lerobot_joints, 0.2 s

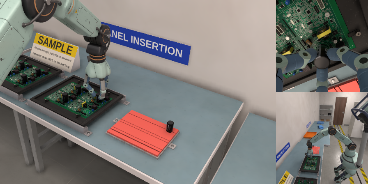R joints -8 40 81 -1 52 68, 562 81 66, -1 0 -100, 50 -86 -1, 19, tips 0 -17 146, 15 8 146, -16 10 146. Torso joints 274. Base. Camera -161 -539 682, 72 44 -54, 54 -84 4
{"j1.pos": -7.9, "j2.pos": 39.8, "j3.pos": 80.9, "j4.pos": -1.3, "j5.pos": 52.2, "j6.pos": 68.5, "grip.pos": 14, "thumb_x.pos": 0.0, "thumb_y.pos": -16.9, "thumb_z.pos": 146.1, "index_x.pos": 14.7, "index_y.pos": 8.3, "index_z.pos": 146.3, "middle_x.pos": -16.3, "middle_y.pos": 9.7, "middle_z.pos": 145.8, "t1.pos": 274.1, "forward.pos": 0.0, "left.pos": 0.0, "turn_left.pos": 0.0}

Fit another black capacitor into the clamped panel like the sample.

{"j1.pos": -7.7, "j2.pos": 40.0, "j3.pos": 80.6, "j4.pos": -1.2, "j5.pos": 52.4, "j6.pos": 68.2, "grip.pos": 3, "thumb_x.pos": 0.0, "thumb_y.pos": -4.9, "thumb_z.pos": 140.6, "index_x.pos": -1.0, "index_y.pos": -0.9, "index_z.pos": 137.5, "middle_x.pos": -1.8, "middle_y.pos": 1.1, "middle_z.pos": 138.2, "t1.pos": 274.1, "forward.pos": -0.1, "left.pos": 0.0, "turn_left.pos": 0.0}
